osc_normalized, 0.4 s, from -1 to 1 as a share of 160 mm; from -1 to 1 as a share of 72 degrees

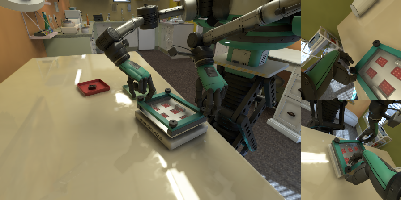R 489 -101 101, 0 1 -100, -63 78 0, 36, tips 15 21 124, 24 72 125, 6 73 125, -10 39 65, -21 39 59. L 366 92 99, 0 0 -100, -32 -95 0, 37, tips 15 -21 124, 23 -72 126, 6 -72 125, -10 -40 66, -21 -39 59. Base. Camera 780 372 380, -51 -72 -47, -82 58 1

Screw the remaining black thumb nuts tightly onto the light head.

[0.009, -0.004, -0.001, -0.003, -0.004, 0.455, 0.24, 0.000, 0.000, 0.000, 0.000, 0.000, 0.000, 0.000, 0.000, 0.000, 0.001, 0.006, 0.006, 0.000, 0.000, 0.000, -0.003, 0.009, -0.001, 0.003, -0.004, 0.621, 0.23, 0.000, 0.000, 0.000, 0.000, 0.000, 0.000, 0.000, 0.000, 0.000, 0.000, 0.000, 0.000, 0.000, 0.000, 0.000, 0.000, 0.000, 0.000]
